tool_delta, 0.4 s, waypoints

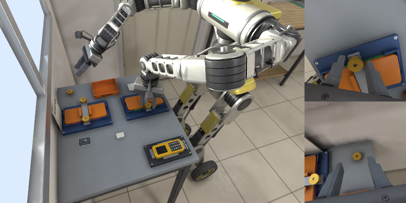R -297 526 685, -66 71 -26, -37 0 93, 45. L 16 588 552, 0 100 0, -97 0 22, 38. Base. Camera 650, 4 72 69, 100 -6 0

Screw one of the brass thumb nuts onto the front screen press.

R500500500 L499500504500500457462
